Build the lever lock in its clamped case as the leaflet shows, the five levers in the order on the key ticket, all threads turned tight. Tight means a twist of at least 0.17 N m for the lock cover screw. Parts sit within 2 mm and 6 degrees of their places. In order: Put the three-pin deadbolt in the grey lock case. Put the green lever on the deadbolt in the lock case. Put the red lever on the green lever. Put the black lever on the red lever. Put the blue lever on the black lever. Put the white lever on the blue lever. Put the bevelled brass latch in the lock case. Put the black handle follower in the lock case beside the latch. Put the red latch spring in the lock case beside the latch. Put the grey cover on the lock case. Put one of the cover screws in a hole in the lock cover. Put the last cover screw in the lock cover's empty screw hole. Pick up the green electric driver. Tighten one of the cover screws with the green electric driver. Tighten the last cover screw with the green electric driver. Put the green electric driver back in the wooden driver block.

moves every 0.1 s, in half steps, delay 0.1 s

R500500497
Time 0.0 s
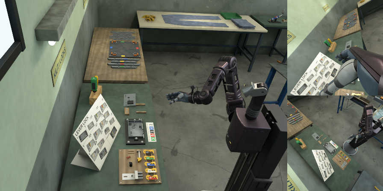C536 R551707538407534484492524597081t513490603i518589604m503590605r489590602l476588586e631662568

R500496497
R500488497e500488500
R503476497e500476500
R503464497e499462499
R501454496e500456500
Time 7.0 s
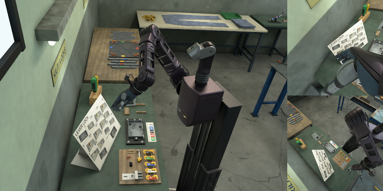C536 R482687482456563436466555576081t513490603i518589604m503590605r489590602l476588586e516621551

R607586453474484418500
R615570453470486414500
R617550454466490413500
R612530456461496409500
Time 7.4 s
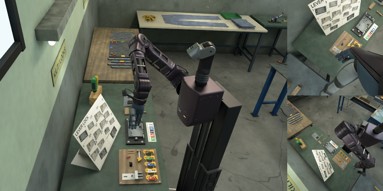C536 R503704473497563422493577563081t513490603i518589604m503590605r489590602l476588586e502636552

R601506459460502407500
R584486463457510407500
R562472467457518407500e465632539
R534462471457528407500e478634545
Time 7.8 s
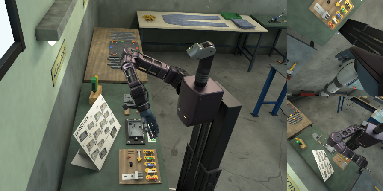C536 R523706464526533409542581541081t513490603i518589604m503590605r489590602l476588586e491658557

R504460477461536409500e490638550
R481468483466542413500e503640551
R463480488470546417500e515638546
R456494490475546423500e525632538
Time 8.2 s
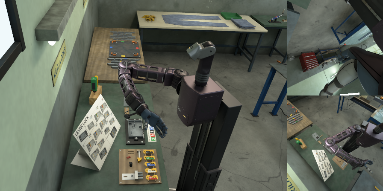C536 R524698459508492401591542504081t513490603i518589604m503590605r489590602l476588586e489689568

R454506491481546429500e534628528
R452522494486546431500e542624525
R449538500494546435500
R445558510501546436500
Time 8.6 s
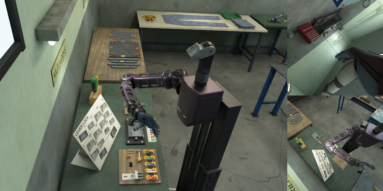C536 R514698458477485404597501477081t513490603i518589604m503590605r489590602l476588586e494706571

R447574520507544439500
R455590529512542441500
R464602535518540444500e583582534
R475612540524536446500e587574535
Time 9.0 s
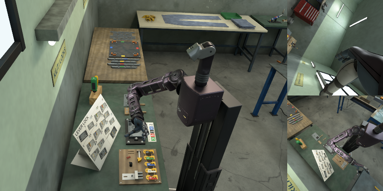C536 R502714463445507417576462447081t513490603i518589604m503590605r489590602l476588586e509729578

R490616544527530449500e587564535
R503616551529526450500e585550537
R513614555530522452500e585542537
R524608557529518456500e583532534
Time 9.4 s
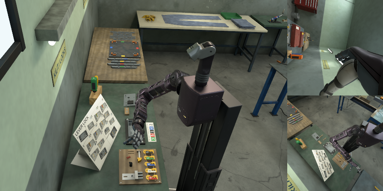C536 R499734471438537431552452429081t513490603i518589604m503590605r489590602l476588586e522737583

R534602555529514459500e578524533
R540592555528510463500e572516530
R542582552526508465500e567512528
R545572549524506468500e561508525
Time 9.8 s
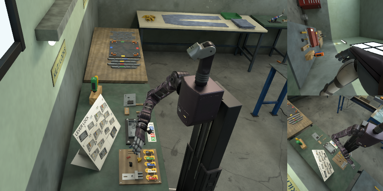C536 R505755483446565446531455416081t513490603i518589604m503590605r489590602l476588586e537742590

R545562543520504472500e552504523
R543552539517502475500e546500520
R539542535514500478500e541498518
R534532528512500481500e533496514
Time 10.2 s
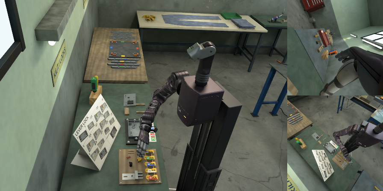C536 R514768492459581457520462410081t513490603i518589604m503590605r489590602l476588586e547743594

R527524521509500487500e523496510
R519516512508500491500e516498506
R510510507e509498505
Re503500503
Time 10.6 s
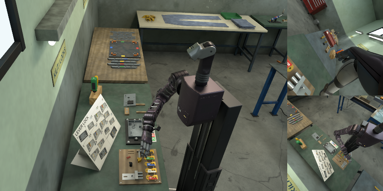C536 R520773498468587463517466407081t513490603i518589604m503590605r489590602l476588586e552743596

hold
hold
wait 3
R501500496
hold
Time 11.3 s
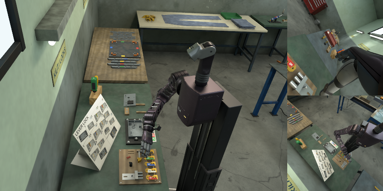C536 R520774498468587463517467407081t513490603i518589604m503590605r489590602l476588586e553743596

R501500496
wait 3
Ri499500500m500493500r500498500
Ri497500500m500474495r500479500l501492504
Ri496500500m501455478r501454487l503466504
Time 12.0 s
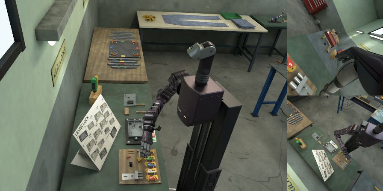C536 R520774498468587463517467407081t513490603i518589604m503588605r489589602l476588586e553743596

Ri496500500m502457461r502450465l506448486
Rm501475464r502467455l505456464
Rm501492483r501490469l503479463
Rm500498494r501499486l500497477
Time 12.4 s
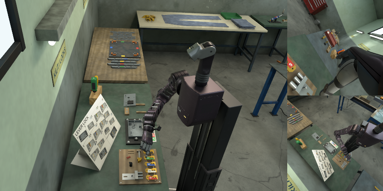C536 R520774498468587463517467407061t513490603i513588604m505538570r491535570l482535574e553743596

Rm500499497r500500496l500501492
R498504496501500499500t500505501i500495501l500501497
R495522490508502497500m500500498r500500499
R489544482514502494500t500506501i500496501
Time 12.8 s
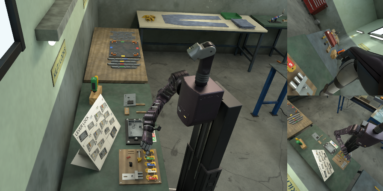C536 R520774498468587463517467407058t513491604i513586605m505536563r492534556l482533551e553743596

R482572473522504493500t500509502i500495501m500500499r500500499l500500499
R478588467528506490500t500502500i500502499
R475598464531508490500t500509501i500497500r500500499
R477594466529506489500t500517501i500488501m500500498r500500497l501500498
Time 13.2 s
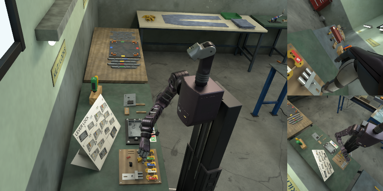C536 R517786494472593475513478403045t513499605i513576607m505536562r492534555l482533550e551749587

R480582471528504490500t500497499i500506498m500500501r500500501l501500500
R483568477524504492500t500501500i500505499m500501500r500500501
R488550481517504493500t500489498i500513497m500500501
R491534486511504497500t500501500i500505499e500510465
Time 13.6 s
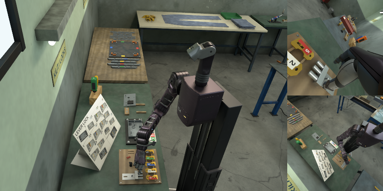C536 R513803489478597493509495400039t513503605i513573608m505536562r492534555l482533549e548754574

R497518492t500508500i500497500m500500497r500500498l500500498
Rt500513501i500493501m500500497
Rt500493499i500508497m500500501r500500501l500500501
Ri499512497m500500502
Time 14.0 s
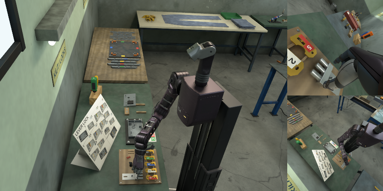C536 R512807488480598499507500400032t513509606i513570608m505537560r492534554l482533548e548755569

hold
R499506499m500500501
R494518500500498500500
R493526502
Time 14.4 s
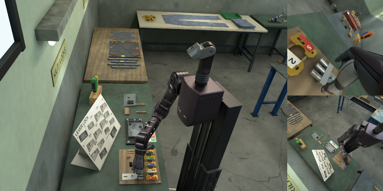C536 R512808488479598499507500400047t513498604i513578607m505537562r492534556l482533550e548755569

R494528500
R496522499
R498516496
R500510497
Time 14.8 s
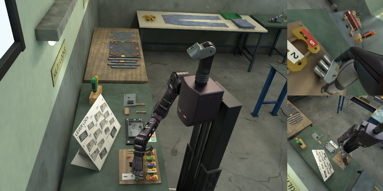C536 R511812488480598498508500400048t513497604i512578607m505536562r492534556l482533550e547755568

hold
hold
hold
hold
Rt500506500i500502498
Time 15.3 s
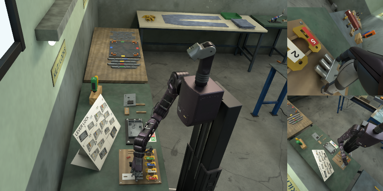C536 R511814488480598498508500400048t513497604i512578607m505536562r492534556l482533550e547755568

hold
Rt500506500
Rt500505500i500497499
Rt500505500i500494500
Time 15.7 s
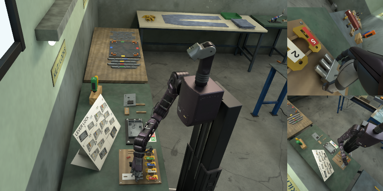C536 R511814488480598498508500400042t513503604i513580605m505536562r492534556l482533550e547755568

Rt500505500i500493500
R500500497t500499500i500493500
Rt500504500
Rt500512500i501488500m500500498r500500498l500500498
Rt501521499i502483500m500500497
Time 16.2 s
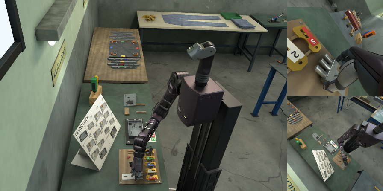C536 R511814488480598498508500400038t513504604i512574605m505536562r492534556l482533550e547755568

Ri501482499r500500497l501500498
Rt501521498i501480499m500500497l501500498
Rt501520498i501480498r500500498
Rm500500497r500500498l500500498
Rr500500498l500500498
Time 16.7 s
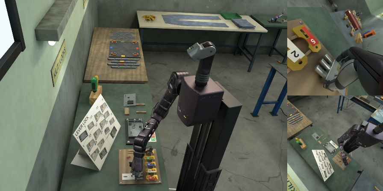C536 R511814488480598498508500400036t512506605i512573605m505536557r492534552l483533547e547755568

hold
Rm500500498r500500498l500500498
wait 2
R501482499m500501498r500501498l500501499
R502462504
R503442524
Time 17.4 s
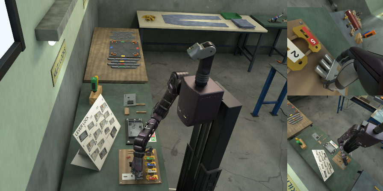C536 R511813488480598498508500400036t513506605i513573605m505537554r492534549l482533544e547755568

R506438554
R507448587
R509462610r499501499l500501499
R511476620
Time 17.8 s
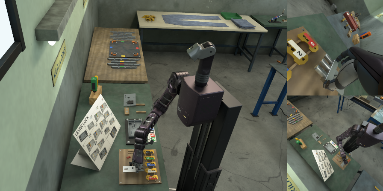C536 R511803497479598498508500400037t513506605i513573605m505537553r492534548l482534544e547752579

R511482623e517432610
R511486623e514422604
R512490624e507408600
R512494624
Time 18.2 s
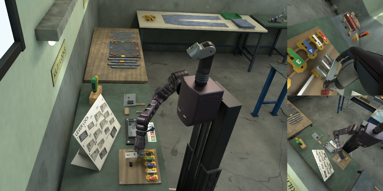C536 R514799524480598498508500400037t513506605i513573605m505537553r491535547l482535543e550735605

R509500624
R511506623
R511510620
R509510610e471410533
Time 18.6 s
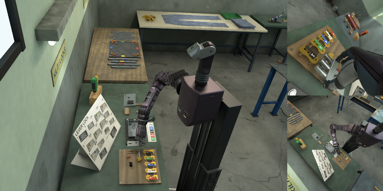C536 R516799545480598498508499400037t513506605i513573605m505537553r491535547l482535543e548719616

R505510599e497442521
R506512589
R507512582
R508510575
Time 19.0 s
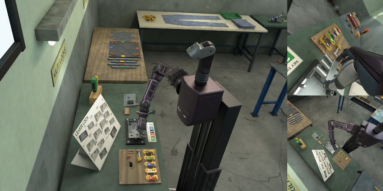C536 R517801565480598498508500400037t513506605i513573605m505537553r491535547l482535543e546706621

R506506559
R505504539
R501500517
hold
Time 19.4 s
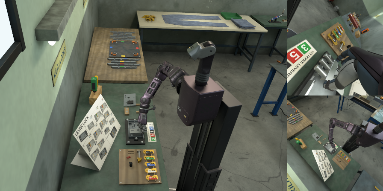C536 R518803577480598498508500400037t513506605i513573605m505537553r491535547l482535543e555706623

R500498497
hold
hold
R500500497500500503500
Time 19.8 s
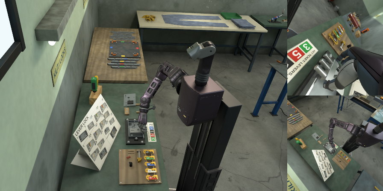C536 R518803578480598498508500400037t513506605i513573605m505537553r491535547l482535543e555706623

R500502497502500507500
R501506499
R501508499
R500510497
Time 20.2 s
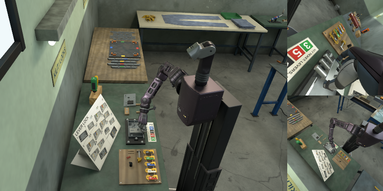C536 R518804578477597499508501400037t513506605i513573605m505537553r491535547l482535543e556707623

R500510497
R500510497
R501512496
R500512497
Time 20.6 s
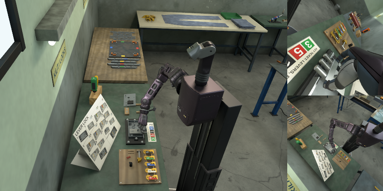C536 R518807578477597499508501400037t513506605i513573605m505537553r491535547l482535543e558710621

R500510497
R501510499
R500510497
R500510497
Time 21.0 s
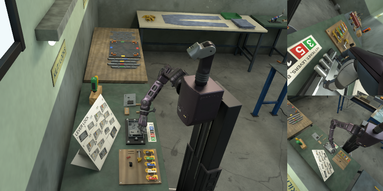C536 R518809578477597499508501400037t513506605i513573605m505537553r491535547l482535543e558712621

R500510497
R500510497
hold
R503500497
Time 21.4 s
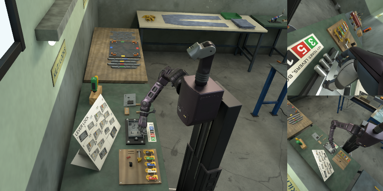C536 R518811578477597499508501400037t513506605i513573605m505537553r491535547l482535543e559715620

Re496498502
hold
hold
hold
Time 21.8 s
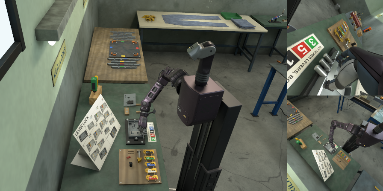C536 R518811578477597499508501400037t513506605i512573605m505537553r491535547l482535543e558715620

R500500497t501513499i501487500r500501500
Rt500503500i500497500r500501500
Rt500499500i500502500r500499500
Rt500497500i500504500r500499500
Rt500497500
hold
R501496499i500502500
R503486500
R504474498
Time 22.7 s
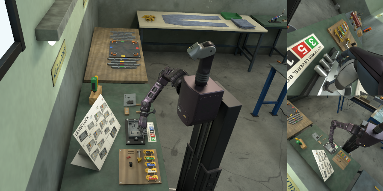C536 R519811578477597499508501400043t513502605i512577605m505537553r491535547l482535543e558715620

R504462498m500499502r500500501l500500501
R503462497m500499504r500499503
R501474496t500499500m500500505l501498504
Rm500500505r500499506l500499503
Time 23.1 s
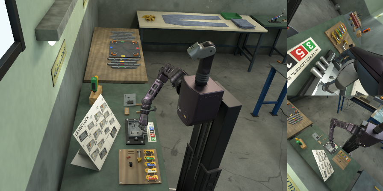C536 R519805578477597499508501400044t513502605i512579605m505537555r491535548l481535543e557708622

Rm500500505l501499504
Rl500499503
hold
Rt500499500m500500501
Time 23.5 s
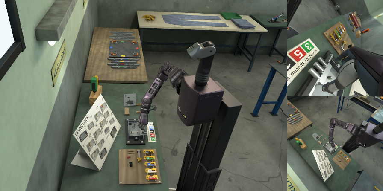C536 R519804578477597499508501400045t513501605i512579605m505536561r492533554l482533548e557707623

Rt500496500i500504500l500500501
Rt500493499i500507499r500500501
Rt500491499i500509499
Rt500492499r500500501l501500501
hold
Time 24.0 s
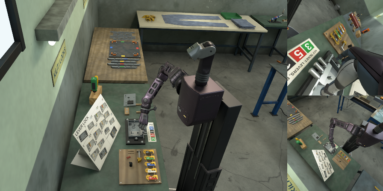C536 R519804578477597499508501400057t513492604i512587604m505536562r492533555l482533549e557707623

hold
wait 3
R481482488500500497500t500508500i500491499
R460464472500500494500t500513497i500483491
R436448443500500492500t500516490i501484488
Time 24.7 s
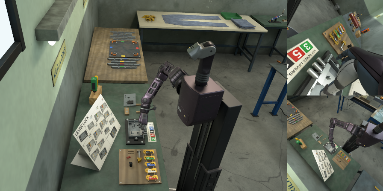C536 R518803577477597499508500400053t513494604i512582604m505536562r492534555l482533550e556707623

R430448416501500490500t500513488i501489489
R438458390501500487500t500511490i501491495
R458474373501500487500t501510495i500494498
R491490360501500487500t501508498i501495500
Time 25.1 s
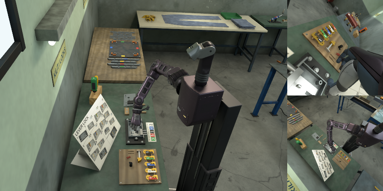C536 R506794561485599499508500400027t513511592i513565592m505536562r492534555l482533550e541703621

R522498359501502487500t500501499i501495499
R554506365501502487500i500498500
R576512377501502487500t500499500i500498500
R597524404501500490500t500504499i500495498m500500499r500500499l500500499
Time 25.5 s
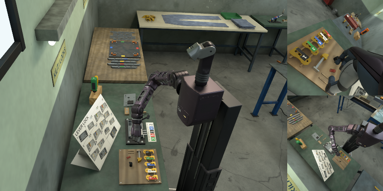C536 R511794536493600500508500400021t513515590i514560591m505536562r492534555l482533550e539720612

R605536428501500490500t500501500i500499500m500500501r500501500l500501500
R593552457500500492500t500502500i499502500r500500501l500500501e556554470
R565562475i499504501m500500501r500500501l500500501
R533560490500500497500
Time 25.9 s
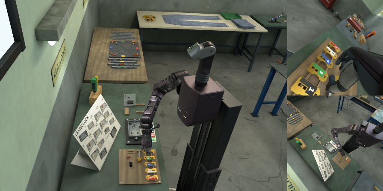C536 R529802523499600500508500400019t513517590i514560591m505536563r492534556l482533550e547734604

R512550495
R500530497
hold
hold
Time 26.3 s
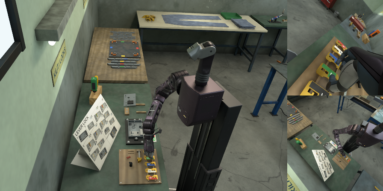C536 R532810522500600500508500400019t513518590i514561591m505536563r492534556l482533550e551738601

R501500499
hold
R501506499
R499516499
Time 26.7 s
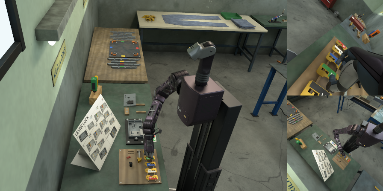C536 R532810522500600500508500400019t513518590i514561591m505536563r492534556l482533550e551739601

R499524499
R499526499
R501524499
R501518499
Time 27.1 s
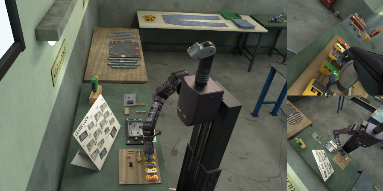C536 R532815523500600500508500400019t513518590i514561591m505536563r492534556l482533550e550740599

R500512497
hold
hold
hold
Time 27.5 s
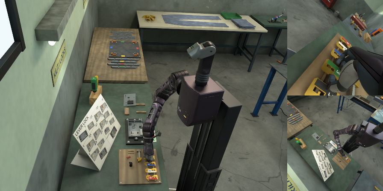C536 R532817523500600500508500400019t513518590i514561591m505536563r492534556l482533550e550741598

Rt501505500i501495500
hold
Ri501495500
Ri500495500
Rt500499500i500499500r500500499l500500499
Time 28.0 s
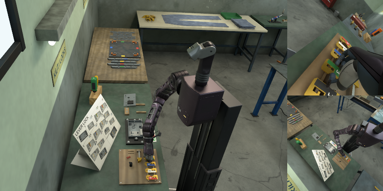C536 R532817523500600500508500400013t514522591i515557592m505536563r492534556l482533550e550741598

Rt500501499i500497498m500500498r500500498l500500498
Rm500500497r500500497l501500498
Rt500504499i500496499l501500498
Ri501495499m500500497r500500498l501500498
